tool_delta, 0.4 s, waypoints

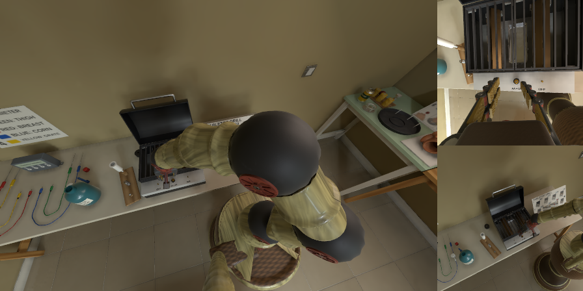R -262 723 276, -25 96 14, 94 20 26, 51. Base. Camera 949, 0 85 53, 100 0 0

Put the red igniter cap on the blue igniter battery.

R507498500503503500501 B500500500
